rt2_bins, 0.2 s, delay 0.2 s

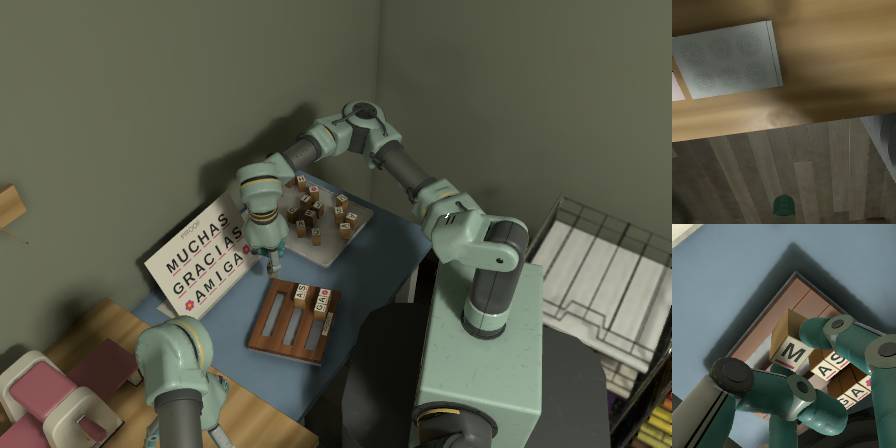R 461 -225 113, 0 0 -100, -99 -14 0, 29, tips 0 27 106, 18 9 147, -17 9 147. L 411 226 248, 0 0 -100, 0 -100 0, 142, tips 0 82 147, 71 -41 147, -71 -41 147. Base. Camera 119 580 1161, 16 -66 -73, -97 -23 0

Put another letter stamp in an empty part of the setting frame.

0 124 150 126 128 128 191 230 128 128 128 128 128 128 128 128 128 128 128 128 128 128 128 0 128 128 128 128 128 128 128 128 128 128 128 128
